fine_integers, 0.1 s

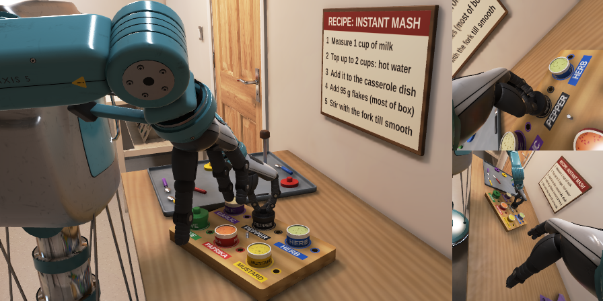R 376 -451 302, 0 0 -100, 50 87 0, 96, tips 15 -12 123, 21 106 124, 4 106 125. L 483 24 79, 1 0 -100, -96 -27 -1, 9, tips 15 -34 124, 25 -58 126, 6 -58 125. Base. Camera 394 -923 530, 1 95 -31, 100 -2 -5
37570,-45088,30230,8115,30327,-15,9600,1505,-1205,12307,2116,10567,12424,408,10634,12532,48325,2407,7924,-24961,18978,-193,857,1471,-3425,12419,2470,-5774,12581,599,-5790,12495,0,0,0

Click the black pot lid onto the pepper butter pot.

37532,-45097,30255,8116,30318,-16,9600,1500,-1198,12309,2123,10560,12426,403,10630,12534,48329,2410,8424,-24943,18958,-204,0,1671,-5025,11919,2170,-4874,12281,599,-5090,12195,-2,1,1
